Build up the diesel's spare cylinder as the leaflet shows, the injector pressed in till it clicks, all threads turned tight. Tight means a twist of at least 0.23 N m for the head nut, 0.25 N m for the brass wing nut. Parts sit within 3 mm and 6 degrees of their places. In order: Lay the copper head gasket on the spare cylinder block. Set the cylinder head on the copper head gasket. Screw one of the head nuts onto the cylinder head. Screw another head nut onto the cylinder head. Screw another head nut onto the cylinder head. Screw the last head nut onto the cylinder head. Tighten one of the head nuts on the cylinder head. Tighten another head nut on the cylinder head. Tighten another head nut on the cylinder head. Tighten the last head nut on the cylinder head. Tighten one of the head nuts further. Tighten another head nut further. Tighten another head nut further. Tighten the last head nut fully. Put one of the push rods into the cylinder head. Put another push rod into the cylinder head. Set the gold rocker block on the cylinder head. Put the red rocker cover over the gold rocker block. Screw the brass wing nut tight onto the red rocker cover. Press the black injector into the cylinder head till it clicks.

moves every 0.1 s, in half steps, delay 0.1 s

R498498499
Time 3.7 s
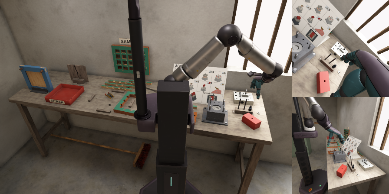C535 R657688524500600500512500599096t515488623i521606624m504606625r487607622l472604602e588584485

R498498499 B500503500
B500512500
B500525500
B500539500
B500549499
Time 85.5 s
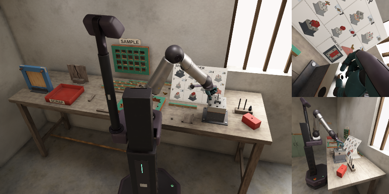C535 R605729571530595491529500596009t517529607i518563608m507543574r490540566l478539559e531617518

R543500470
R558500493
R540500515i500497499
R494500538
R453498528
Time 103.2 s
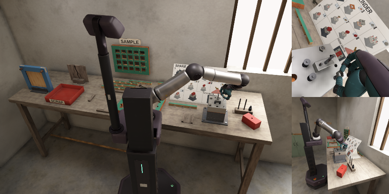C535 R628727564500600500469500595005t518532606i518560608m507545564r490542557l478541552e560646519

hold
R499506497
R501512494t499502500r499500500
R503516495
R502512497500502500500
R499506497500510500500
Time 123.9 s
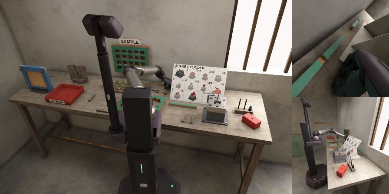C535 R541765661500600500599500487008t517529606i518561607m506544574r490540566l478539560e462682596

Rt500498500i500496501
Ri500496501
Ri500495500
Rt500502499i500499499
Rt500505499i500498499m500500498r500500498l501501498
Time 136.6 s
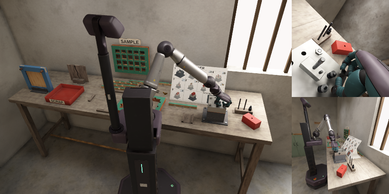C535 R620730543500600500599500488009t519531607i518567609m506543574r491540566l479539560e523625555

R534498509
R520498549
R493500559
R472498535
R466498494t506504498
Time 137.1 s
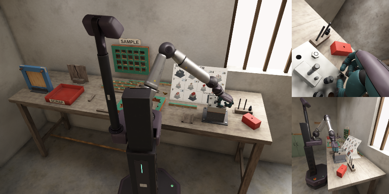C535 R623730545500600500599500488009t516529607i518563608m506543574r491540566l479539560e525627556

R479500450t502501500
R504498439t499500500
R524500463
R535498512t499500500i500497499
R519498551i500500499
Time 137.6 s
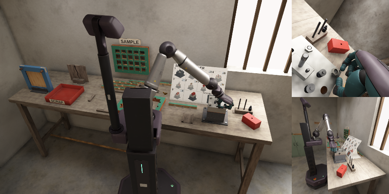C535 R623730539500600500599500488007t517531606i518563608m506543574r491540566l479539560e525625551

R495500562
R489498554t505502499
Rt506503498
R496500507t502501499
hold
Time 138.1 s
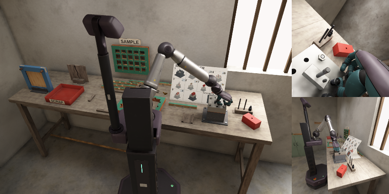C535 R623731548500600499599500488007t516531606i518564607m506543574r491540566l479539560e524628558

hold
hold
R482498483t503500500
R470498461
R479496441
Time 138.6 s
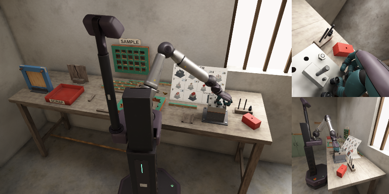C535 R622731547500600500599500488007t518531606i518564607m506543574r491540566l479539560e523628558

R504496439t500499500
R525500462t499499500i500495499
R536498510t498500500e521524519
R520500549i500499500e500530547
R493500559e478520549
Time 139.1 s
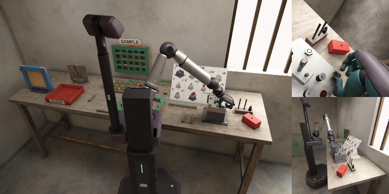C535 R624730540499600499599501488009t515529607i518563608m506543574r491540566l479539560e526626552

R471500536t506502499
R466500498t509503498
R479500450t503501499
R504498439t500500501
R525500459t499499501
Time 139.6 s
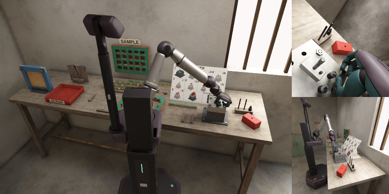C535 R620730543500600500599500489009t519531606i518567609m506543574r491540566l479539560e523625555

R536498510i500497499
R519500551t499500500
R492500560
R471500536t506503498
R466498494t507503497
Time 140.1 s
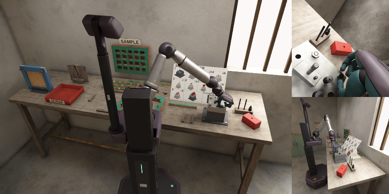C535 R623730545500600500599500488009t515529608i518563608m506543574r491540566l479539560e525627556

R480500448t502501499
R504498439
R524500460t499500501
R535498512
R519498551
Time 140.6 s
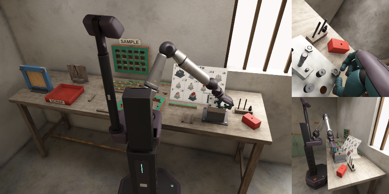C535 R623730539500600500599500488007t518531606i518563608m506543574r491540566l479539560e525625551

R493500559
R471500536
R465500493t506504498
R479500450t502501499
R504498439t500500499
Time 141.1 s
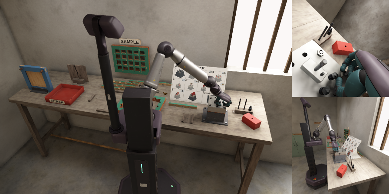C535 R620731545500600500599500489008t518531607i518565608m506543574r491540566l479539560e523626556

R524500456t499499500
R534498509i500497499
R520500549
R493500559
R471500536t506502499i500501500
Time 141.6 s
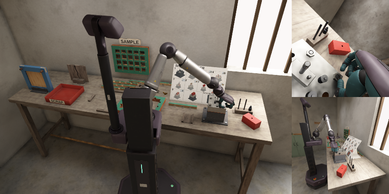C535 R624731541499600499599500488009t511528607i518563608m506543574r491540566l479539560e526627554

R465500496t507503498i500501500
R479500450t502501499
R505498440t499500500i500499500
R525500459e527506486
R536498510i500496499e520524521
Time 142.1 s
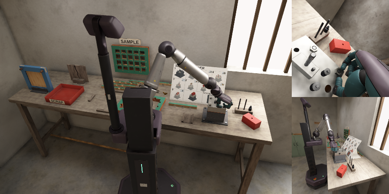C535 R621731539500600500599500488008t518530606i518564608m506543574r491540566l479539560e524624552

R519498551i500499500e498528546
R493498559e480518546
R471498536t506502499e472496520
R465500500t510503498e477480491
R479502453t503501499e501478463
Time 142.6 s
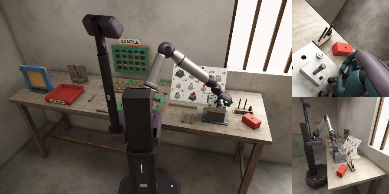C535 R621731546500600500599500488008t517530607i518563608m506543574r491540566l479539560e524627557

R501498440e519484456
R509500461t499500500e518500481
R510498506i500497499e506510510
R506498529e496514526
Ri499500500e496508519
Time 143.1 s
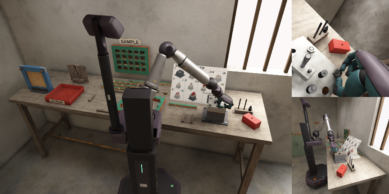C535 R622731541500600500599500488007t518531606i518563608m506543574r491540566l479539560e525625552

Ri500501500
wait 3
Rt499500500i500499500
R499498502
R502498520
R501498533
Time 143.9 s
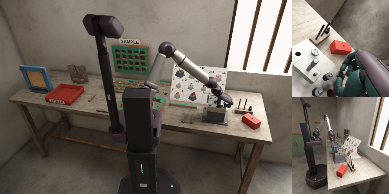C535 R622731543500600500599500488007t517531606i518563608m506543574r491540566l479539560e524626555

R487500518
R474500482
R482500448
R504498439t501500500
R523500462
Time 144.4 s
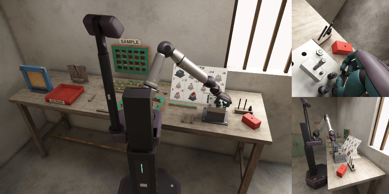C535 R620730544500600500599500489010t517531606i518568609m506543574r491540566l479539560e523625555

R535498512i500497499
R520498549i500499500
R493500559
R475498534
R466500494t505503498
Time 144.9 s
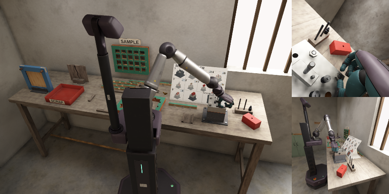C535 R623731543500600500599500488010t513528608i518563608m506543574r491540566l479539560e525627556

R479500450
R504498439t500501500
R524500463t499500500
R534498509i500497498
R519500551i500500499
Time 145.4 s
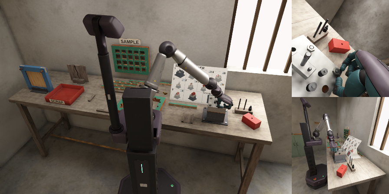C535 R622731538500600500599500488007t518531606i518564608m506543574r491540566l479539560e526624551

R496498558
R488498532t505503498
R491498495t506503498i500500501
R492500470t502501499
Rt500500501
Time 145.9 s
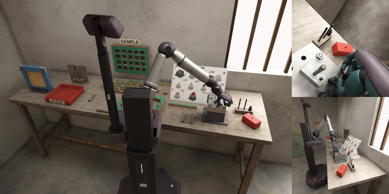C535 R622731545500600499599500488007t518531606i518564607m506543574r491540566l479539560e524627556

R496498491t499500500
hold
hold
Rt498494501i499505499
Rt498493502
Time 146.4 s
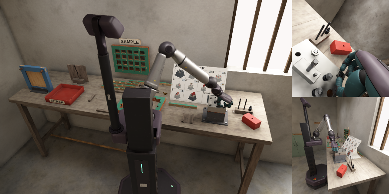C535 R622731543500600500599500488008t518530606i518564608m506543574r491540566l479539560e525626554

Rt499495500
hold
R498496499t501501499
R498484499
R498468499e483494506
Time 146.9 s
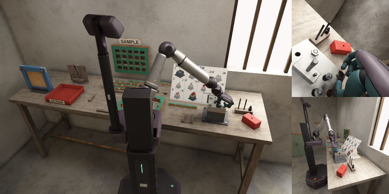C535 R622730542500600500599500488016t517524607i517569607m506543574r491540566l479539560e525626554

R498446499e473490507
R499432497e466486506
R499430497e467486501
R499442497e474488501
R498464499
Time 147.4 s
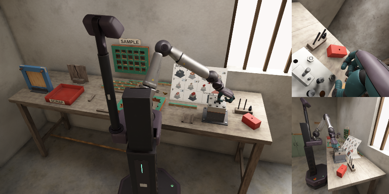C535 R622719542500600500599500488016t517525607i517569607m506543574r491540566l479539560e519623555

R498482499
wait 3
R498498499
R498496499e496504500
Re494510499
Re489518498
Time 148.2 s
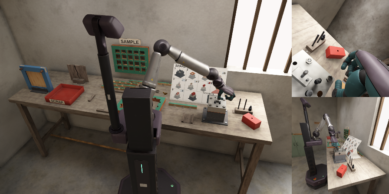C535 R622716543500600500599500488016t517525607i517569607m506543574r491540566l479539560e517623555

Re488526497
Re483532497
Re483536497
Re481538496
Re482540494
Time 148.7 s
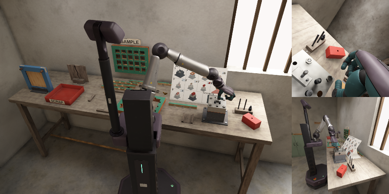C535 R622716543500600500599500488016t517525607i517569607m506543574r491540566l479539560e514628554

Re482542494
Re484542493
Re485542494
Re487538495
Re490534497
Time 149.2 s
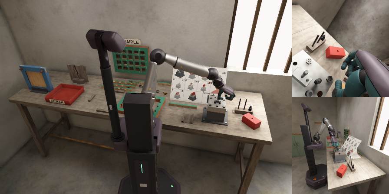C535 R622715543500600500599500488016t517525607i517569607m506543574r491540566l479539560e511637553

R498500499e493528496
Re495520497
hold
R499500497
hold
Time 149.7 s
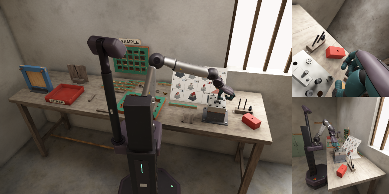C535 R622715543500600500599500488016t517525607i517569607m506543574r491540566l479539560e509642552

hold
R499482497500492500500t500502499i500499500
R499468497500482500500t501507498i501494498m500500498r499500498l500501498
R499474497501464498500t500504499i500497499m500500499r499500500l500500499
R498496499503446499500t500508497i501492497m500500498r500500498l500501498
R500512500503434499500t500497501i500502501m500500501r500500501l500500501
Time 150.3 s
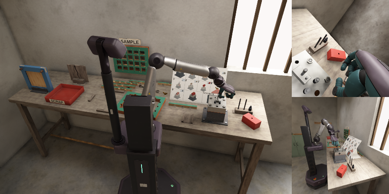C535 R622712543500600500600500501009t517530605i518565606m506543573r490540565l478539559e509640548

R500518500500430500500i499503502
R500520500501428498500t500495502r500500502e538498444
R500520500501428498500
R500520500501426498500
R500520500501426498500
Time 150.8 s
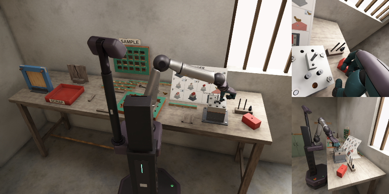C535 R622716543500600500586500550012t517527606i517567608m506543574r490540566l478539560e516637534

R500522500501426498500
R498524499500428500500
R498522499500428500500
R500524500502430501500
R500534500503436499500
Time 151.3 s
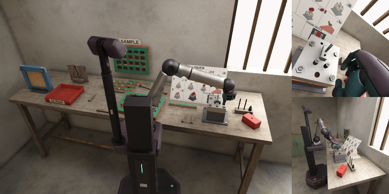C535 R622721543500600500548500588012t517527606i517567608m506543574r490540566l478539560e528642528

R498546499503448499500
R498546499500468500500
R498540499
R497524501
hold
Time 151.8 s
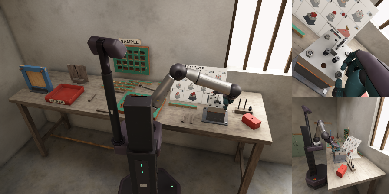C535 R623730543500600500521500598012t517527606i517567608m506543574r490540566l478539560e538648525

hold
R498500499
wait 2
Rt500505500i501495500
hold
Ri500495500
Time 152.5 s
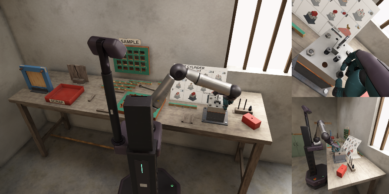C535 R623731543500600500521500598009t517529606i518564608m506543574r490540566l478539560e539649525

Rt500502500i500495500
Ri500497500
Rt501509495i502489494m500501499r500500499l501500499
Rt503521487i505479485m500500497r500500497l501500497
Rt504529479i507473476m500500497
R497500498500508500500m500500497r500500497l501500497
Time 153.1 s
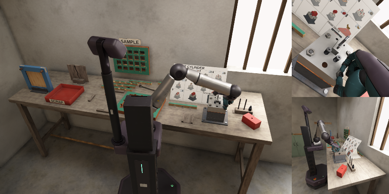C535 R623731543500600500521500598004t518533606i518560608m506543572r490540564l479539558e539649525

R497500498500522500500t505531477i508470474m500500497r500500497
R497500501500536500500m500500497r500500497l501500498
R497502501500546500500m500500497r500500497l500500498
R498502499500548500500e463480520
R498502499500550500500m500500497r500501497l500500498
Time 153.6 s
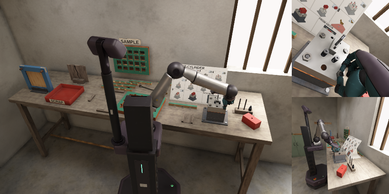C535 R622731543500600500540500592003t516534606i518562608m506543567r490540560l479539554e535646526

R498502499500550500500
R500502500500550500500
R500502500500550500500t507529477m500501498r499501499l500501499
R500502500500548500500
R500502500500548500500
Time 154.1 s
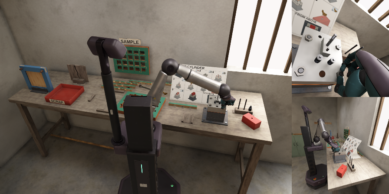C535 R622731542500600501570500572003t516535606i518562608m506544564r490541557l479540552e528642530

R500502500498548499500m500501499r500501499l500501499
R500502500498542499500
hold
hold
hold
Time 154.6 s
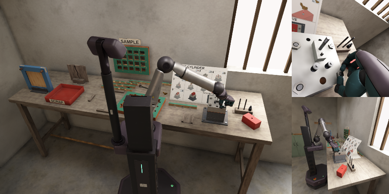C535 R622731542500600500587499550004t516535606i518562608m506545562r490542556l478541551e522640534

hold
R500502500500516500500
R500502500500532500500
R500502500500546500500
R500502500500546500500
R500502500500534500500
